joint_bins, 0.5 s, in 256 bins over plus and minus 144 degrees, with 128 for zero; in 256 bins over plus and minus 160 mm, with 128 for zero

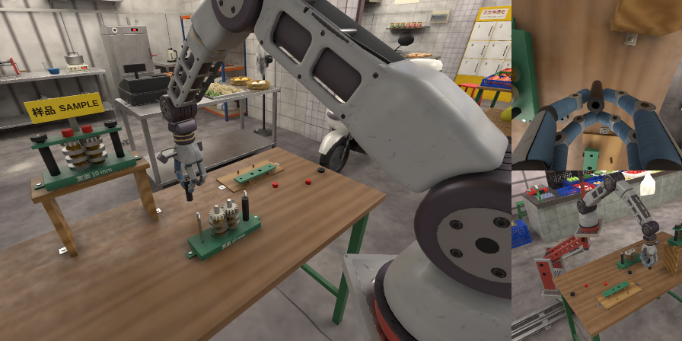R joints 43 52 81 -1 47 -2, 743 -451 87, -1 -1 -100, 77 -64 0, 14, tips 19 -15 146, 18 15 146, -18 6 143, -18 -6 143. Torso joints 460. Base. Camera 501 223 516, 5 -87 -49, -100 -5 -2

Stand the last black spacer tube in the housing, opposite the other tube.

126 120 136 128 128 85 0 128 128 128 128 128 128 128 128 128 128 128 128 128 128 128 128
